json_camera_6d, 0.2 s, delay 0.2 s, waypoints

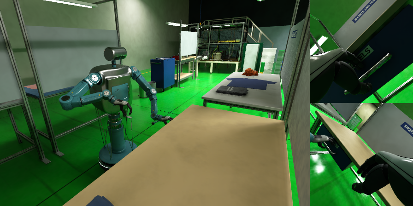R -219 83 1339, 32 91 25, 92 -24 -31, 28, tips 15 25 125, 21 68 125, 4 68 126. L 168 217 1559, 65 73 -21, -50 62 61, 50, tips 15 -18 124, 20 -83 125, 7 -83 125. Base. Camera 1435, -3 -94 -34
{"right": {"position": [-0.219, 0.083, 1.339], "rotation": [0.226, -0.334, 0.915, 0.919, -0.240, -0.314], "gripper": 0.028, "thumb": [0.015, 0.025, 0.125], "index": [0.021, 0.068, 0.125], "middle": [0.004, 0.068, 0.126]}, "left": {"position": [0.168, 0.217, 1.559], "rotation": [-0.572, 0.293, -0.766, -0.496, 0.620, 0.608], "gripper": 0.050, "thumb": [0.015, -0.018, 0.124], "index": [0.020, -0.083, 0.125], "middle": [0.007, -0.083, 0.125]}, "base": [0.000, 0.000, 0.000]}

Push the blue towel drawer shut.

{"right": {"position": [-0.219, 0.083, 1.339], "rotation": [0.226, -0.334, 0.915, 0.919, -0.240, -0.314], "gripper": 0.029, "thumb": [0.015, 0.025, 0.125], "index": [0.021, 0.069, 0.125], "middle": [0.004, 0.069, 0.126]}, "left": {"position": [0.148, 0.192, 1.567], "rotation": [-0.573, 0.297, -0.764, -0.493, 0.619, 0.611], "gripper": 0.044, "thumb": [0.015, -0.017, 0.124], "index": [0.021, -0.076, 0.125], "middle": [0.004, -0.078, 0.125]}, "base": [0.000, 0.000, -0.001]}
